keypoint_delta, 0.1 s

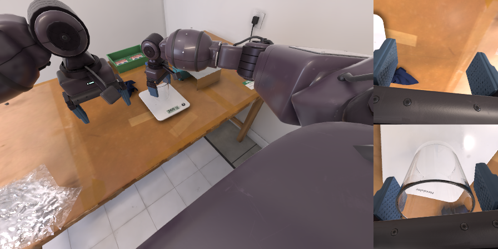R -116 419 549, 0 100 0, -43 0 -90, 94. L -204 267 271, 0 100 0, -81 0 -59, 94. Camera 502, 0 78 62, 100 0 0

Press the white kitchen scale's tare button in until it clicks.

R520497491 L500500500
